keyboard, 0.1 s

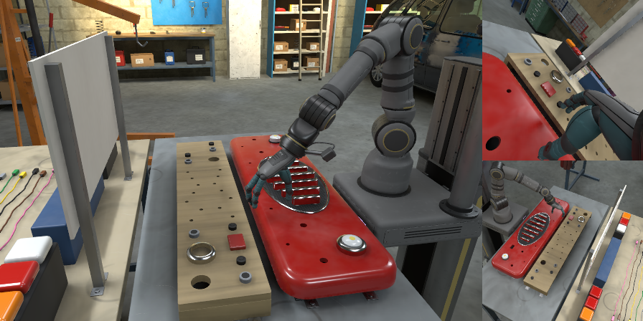R 68 406 694, 1 100 1, -95 1 -31, 71, tips 13 -3 104, 18 81 106, 3 81 105. Base. Camera 1374, 0 41 91, 100 0 0

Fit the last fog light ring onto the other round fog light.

> a19 s13 q1
